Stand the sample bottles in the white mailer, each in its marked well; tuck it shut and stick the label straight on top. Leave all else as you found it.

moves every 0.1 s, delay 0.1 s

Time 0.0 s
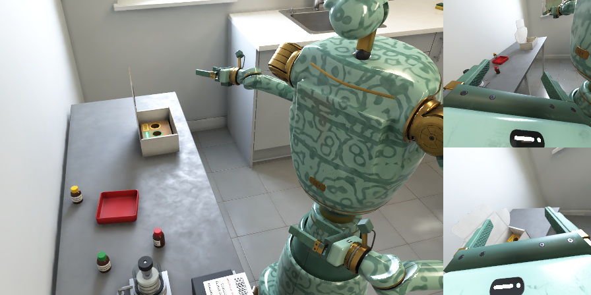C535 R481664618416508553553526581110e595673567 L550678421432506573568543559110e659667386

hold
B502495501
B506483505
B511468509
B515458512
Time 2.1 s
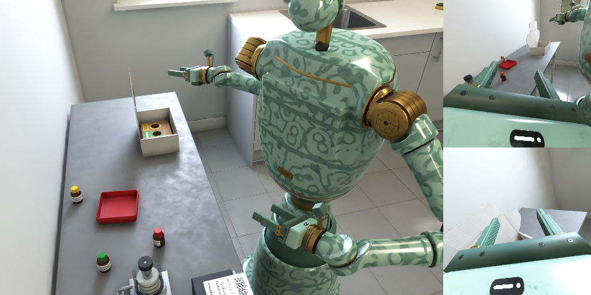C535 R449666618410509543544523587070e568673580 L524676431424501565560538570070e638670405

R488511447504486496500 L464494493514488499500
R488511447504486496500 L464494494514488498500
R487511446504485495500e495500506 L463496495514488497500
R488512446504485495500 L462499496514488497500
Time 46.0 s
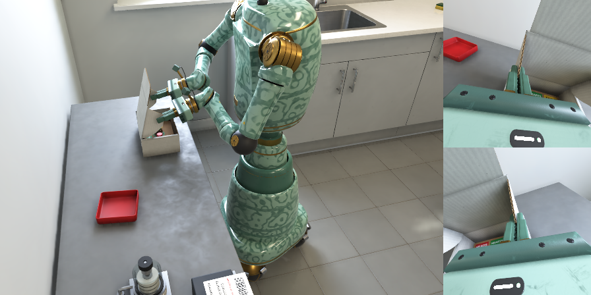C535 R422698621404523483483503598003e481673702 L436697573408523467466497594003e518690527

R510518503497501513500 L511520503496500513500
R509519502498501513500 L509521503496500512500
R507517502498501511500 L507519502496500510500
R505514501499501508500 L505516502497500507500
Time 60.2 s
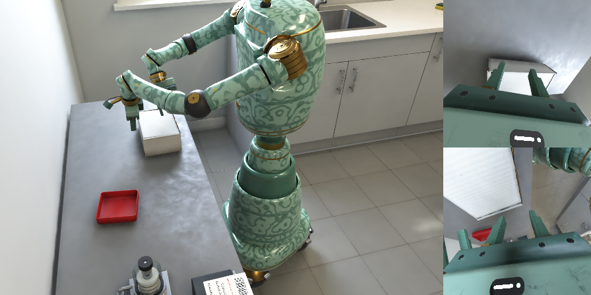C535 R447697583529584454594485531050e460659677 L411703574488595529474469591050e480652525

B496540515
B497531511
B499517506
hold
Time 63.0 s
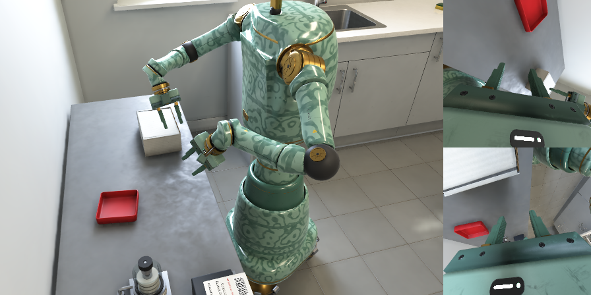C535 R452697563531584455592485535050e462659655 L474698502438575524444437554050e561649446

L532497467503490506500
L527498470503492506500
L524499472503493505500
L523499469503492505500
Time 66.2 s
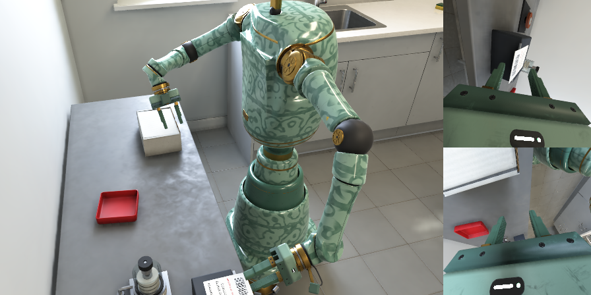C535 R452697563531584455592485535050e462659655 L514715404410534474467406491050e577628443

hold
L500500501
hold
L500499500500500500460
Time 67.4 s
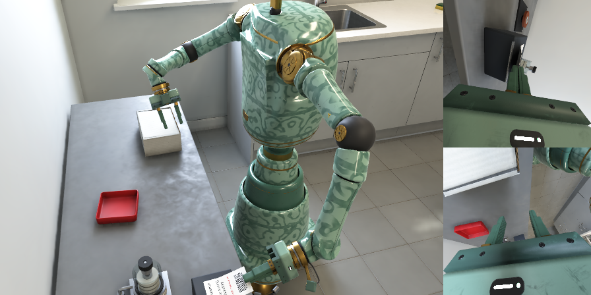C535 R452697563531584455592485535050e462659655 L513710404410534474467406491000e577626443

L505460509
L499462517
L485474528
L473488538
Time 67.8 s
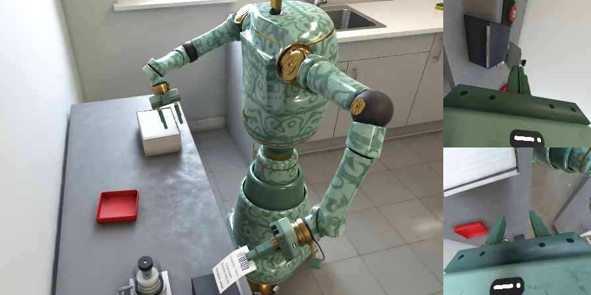C535 R452697563531584455592485535050e462659655 L513694409410534474467406491000e584610445

L467496541e504503501
L466497542500500501500e501507499
L467497543
L467498543500500500500
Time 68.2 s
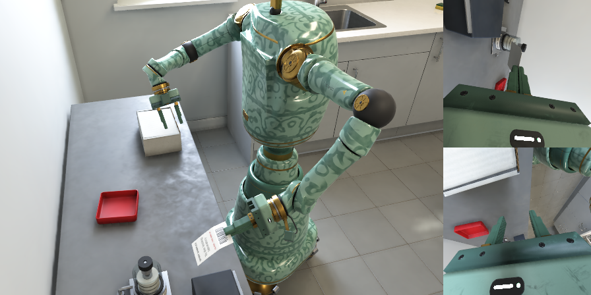C535 R452697563531584455592485535050e462659655 L499692427410534473467406491000e586610445

L466497543
L467497542
L468497542
L467498543
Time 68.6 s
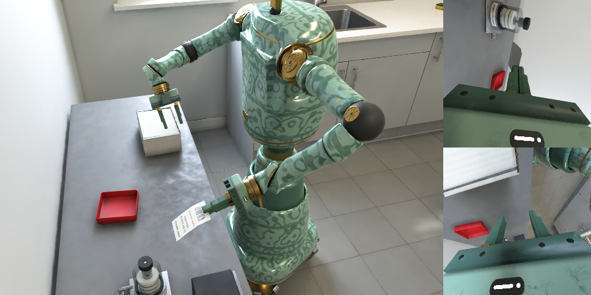C535 R452697563531584455592485535050e462659655 L484690446410534474467406490000e581617443

L467498543
L467497542
L467497542
L467497543500499500500
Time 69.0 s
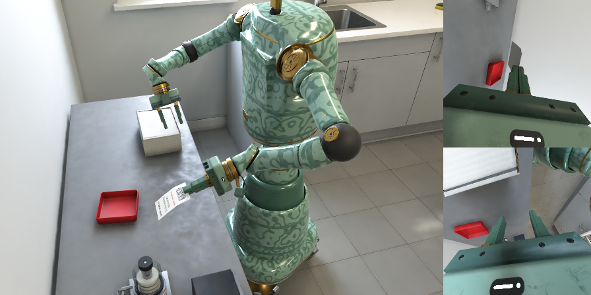C535 R452697563531584455592485535050e462659655 L469689465410534474467406491000e570631442

L467497543e458537509
L468498542e457533512
L467497542
L469497540
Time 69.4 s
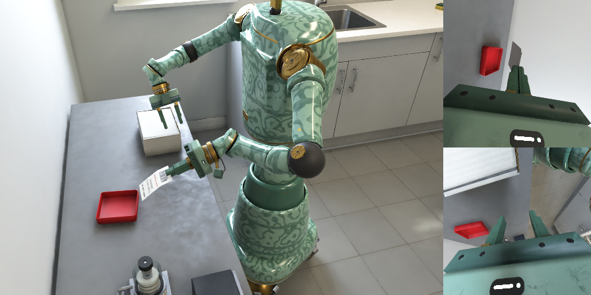C535 R452697563531584455592485535050e462659655 L454688484410534473467406491000e552647446

L475497533
L482498524
L491499513
hold
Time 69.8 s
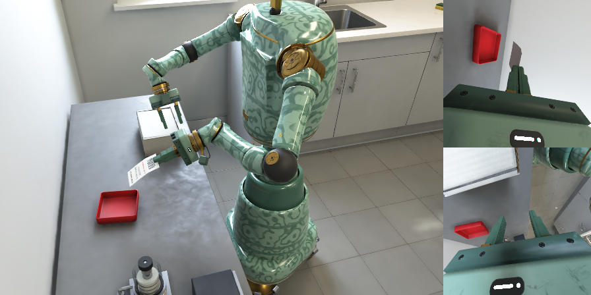C535 R452697563531584455592485535050e462659655 L444687497410534473467406491000e537658454

hold
hold
hold
B500495500
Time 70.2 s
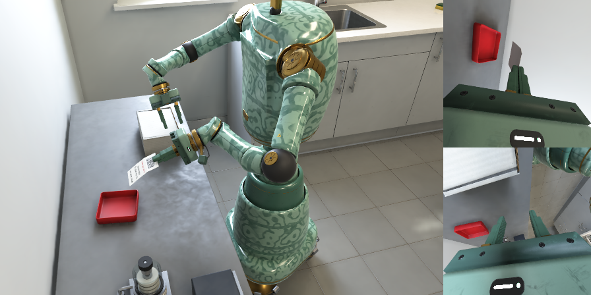C535 R452697563531584455592485535050e462659655 L444687497410534473467406491000e537659454

B499486500
B497476500
B496467500
B496459500
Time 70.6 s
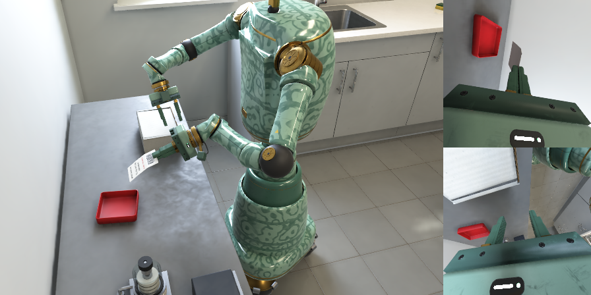C535 R451697570531584455592485535050e461659660 L443688505410534473467406491000e536659460

B496454500
B495451500
B495448500
B495447500
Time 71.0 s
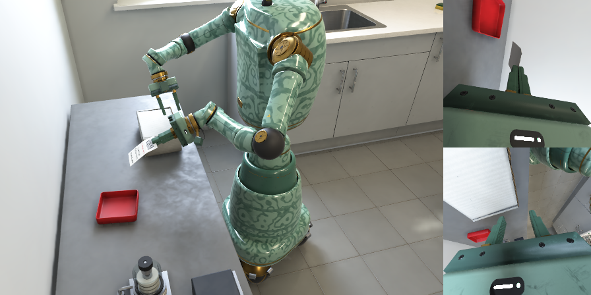C535 R447697591531584455592485535050e458659680 L439687525410534473467406491000e532659480

B495449500
B495452500
B495458500
B496465500
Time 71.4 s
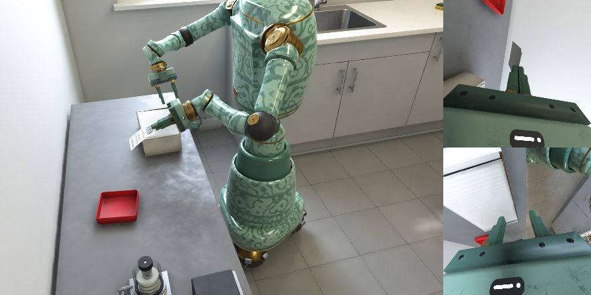C535 R444697613531584455592485535050e454659702 L435687547410534473467406491000e528659502

B498473500
B499483500
B499493500
hold
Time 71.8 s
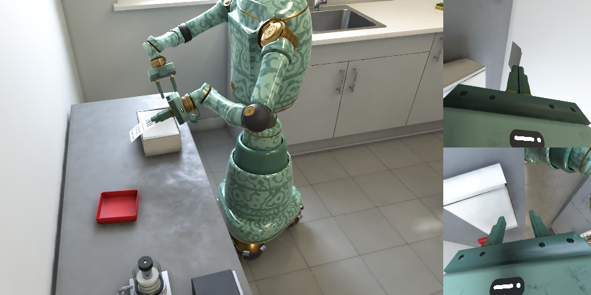C535 R442697623531584455592485535050e452659714 L434687558410534473467406491000e526659514

hold
hold
hold
hold
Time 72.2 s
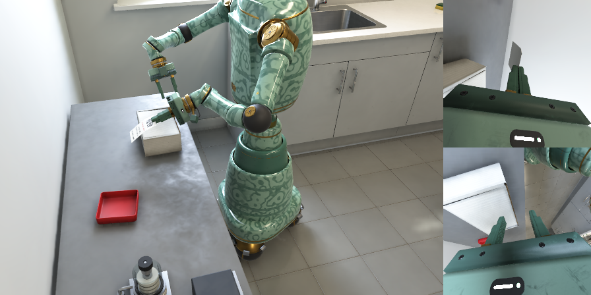C535 R442697623531584455592485535050e452659715 L434687557410534473467406491000e526659514

hold
R488502499497501502478 L501502513
R473504499493503503500 L502504528
R462506499489504505500 L503506540
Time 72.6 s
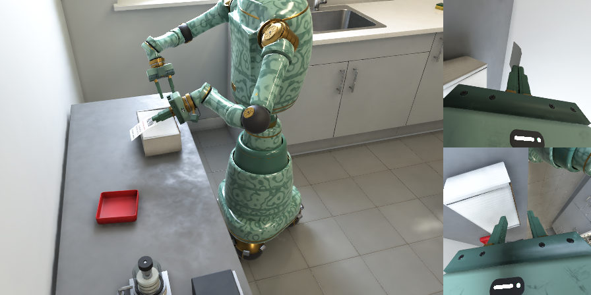C535 R438698622529583452593488534029e452660715 L434688561410534473467406491000e526660516

R456507499487504506500 L504507547
R462506499489504505500 L504507550e482529537
R471504499492504504500 L504507551e482527541
R485502499496502503500 L504507550e486525543
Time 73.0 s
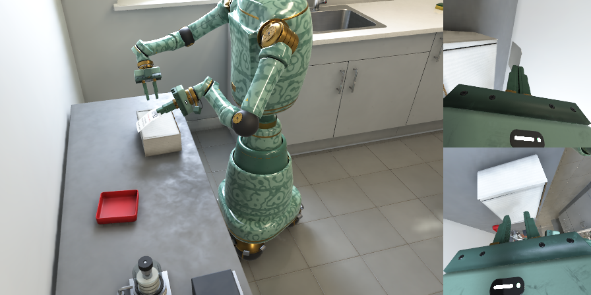C535 R421701622520575438595499530028e455664714 L436691582410534473467406491000e518673529

L505507548501500500500e489522543
R500499500 L504506540e492516536
L503504528e495510526
L502502515500500500500
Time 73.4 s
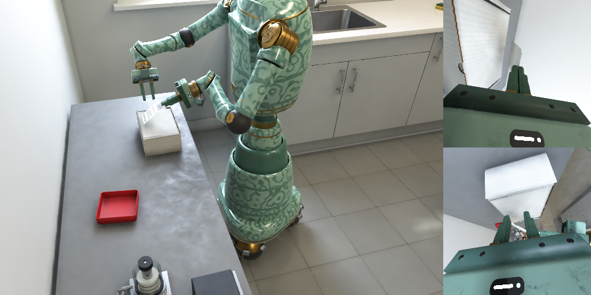C535 R419701622518574436596502529028e455665713 L437694599410534473467406490000e513682547

hold
hold
L500500500
R500500498 L500501500
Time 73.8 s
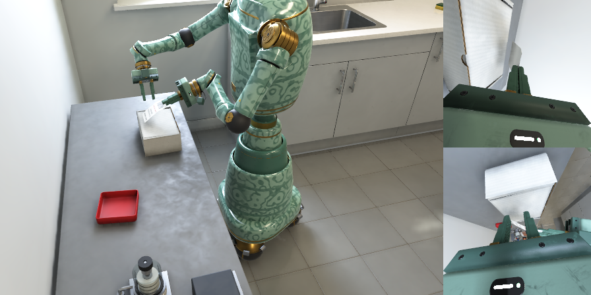C535 R419701622518575436596502529028e455664713 L437694603410534473467406490000e513683551

R500502488499500501500 L499508499
R501505477499500502500 L498515498
R502507471500500502500 L499518497
R501507469499500502500 L501518498
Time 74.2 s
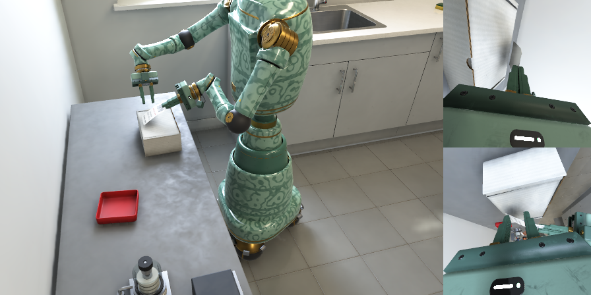C535 R419703615517574435596504529028e455666709 L437699603410534473467406490000e513683550

R501508469499500503500 L504517501
R501508469499500503500 L506515502
R501507471 L506514502e502500500
R502506476499500502500 L505513501
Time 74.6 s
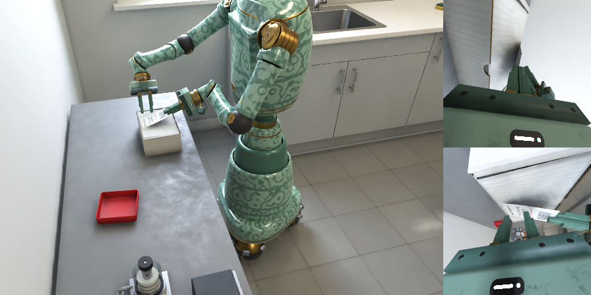C535 R419706601515574434595507530028e454667697 L438706603410534473467406490000e515685551

R502507484 L502508500
R502509492500501501500
R501510497
R500510500
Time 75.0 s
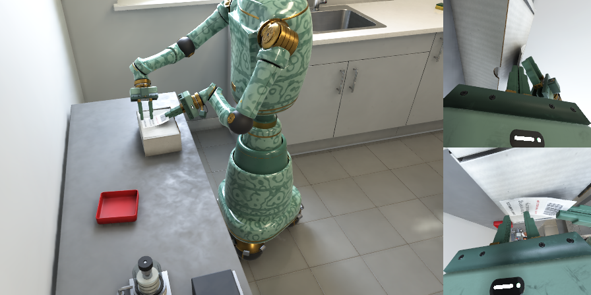C535 R420710595514574434595509529028e455668690 L439709603410534473467406490000e515684551

R500509500
R501508500
hold
hold
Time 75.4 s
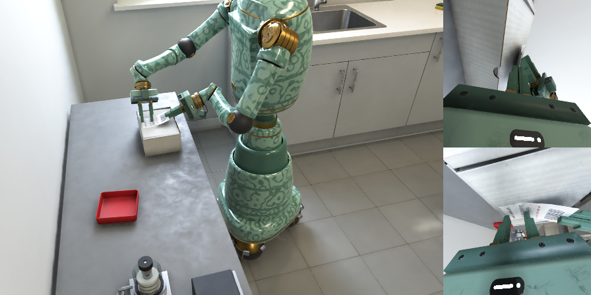C535 R420712595514573433595509529027e456669689 L439709603410534473467406490000e515684551

R501506501
hold
L501499500500501501514
R501506501
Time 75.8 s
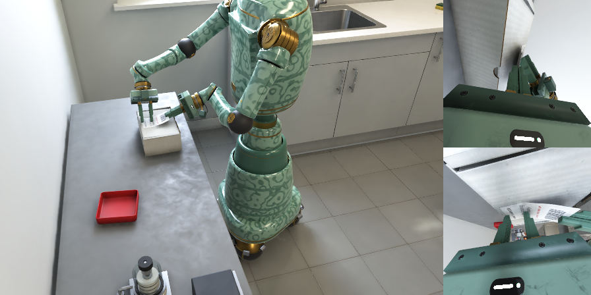C535 R420712595514573433595509529027e456669689 L439709603410534473467406490000e515684551

L501500501500500500500
hold
L501499500
L504498501
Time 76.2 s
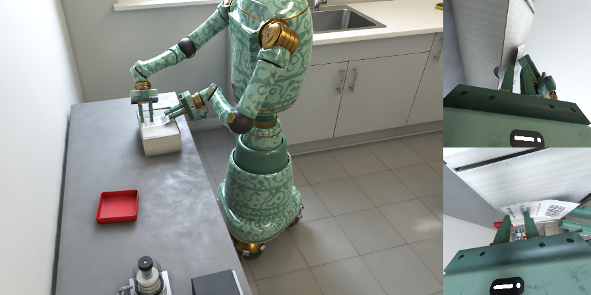C535 R420712595514573433595509529027e456669689 L439709603410534473468406490014e515684551

L509496502
L513495504
L515495503
L514494496
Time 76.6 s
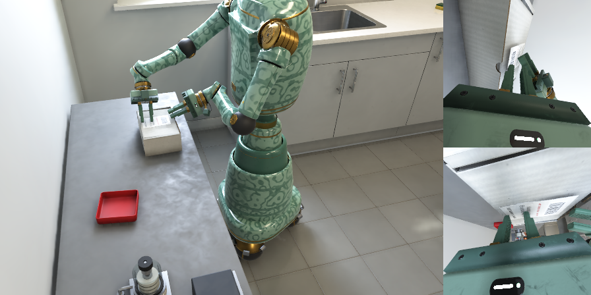C535 R420712595514573433595509529027e456669689 L444708604410534473467406490014e518686551

R501505501 L511494487
R501499501502500500500 L509493477
R504492502502500498500 L509492469e509489470
R514487505501500497500 L509489462e510483463
